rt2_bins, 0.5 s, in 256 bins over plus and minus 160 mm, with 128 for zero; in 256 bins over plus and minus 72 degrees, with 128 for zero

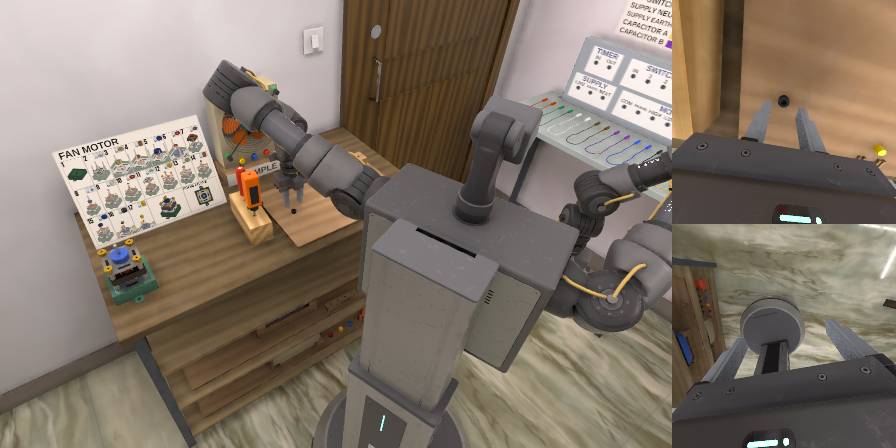R 342 -180 914, 0 0 -100, 0 -100 0, 110. L 213 587 880, 0 0 -100, 94 -34 0, 36. Base. Camera -587 -133 1762, 61 42 -67, 58 -81 2

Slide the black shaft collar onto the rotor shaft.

0 128 128 128 128 128 128 0 128 128 116 128 128 128 172 128 128 128
